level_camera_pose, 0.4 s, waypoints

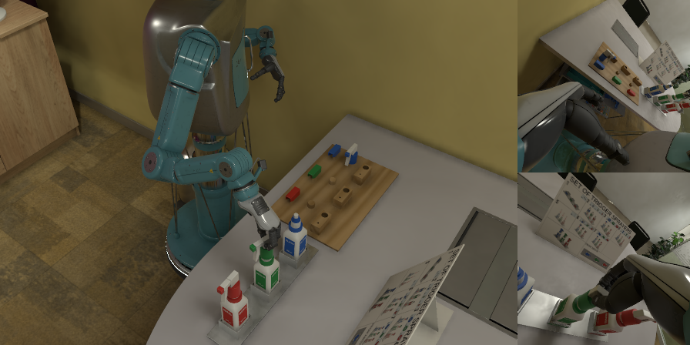R 14 1050 854, 2 100 -1, 60 -3 -80, 10, tips 16 33 124, 21 57 126, 4 58 125. L 17 1097 1598, -46 22 -86, -77 -58 27, 96, tips 15 12 123, 21 -106 124, 4 -106 125. Base. Camera 1281, -1 69 72, 100 1 0
R504763463502600499560497420010t500500500i500500500m500500500 L504774650454522414423442527096t500500500i500500500m500500500 B500500500

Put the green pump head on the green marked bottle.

R503763463500600497478497403000t501510497i500493498m500496498 L504774649454521414423443528096 B499500500
